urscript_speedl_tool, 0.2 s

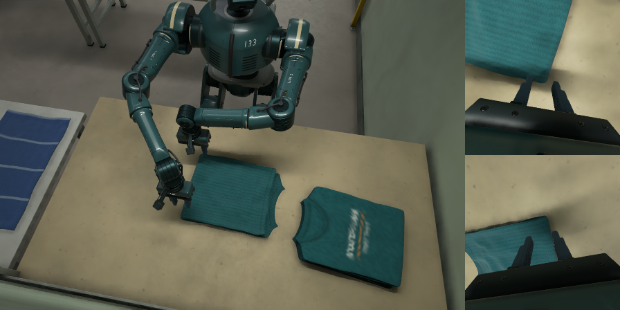R -172 1037 370, 8 99 -14, -97 10 21, 39. L -122 1037 576, 10 99 -7, -97 11 21, 39. Base. Camera 1934, 0 88 48, 100 -1 0

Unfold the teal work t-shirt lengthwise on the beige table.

speedl(in_tool([-0.008, 0.005, 0.053, 0.07, 0.01, 0.01]), a=5) # right
rq_move(164) # right
speedl(in_tool([-0.007, 0.006, 0.053, 0.09, 0.01, 0.00]), a=5) # left
rq_move(165) # left
set_base([0.000, 0.000, 0.00])
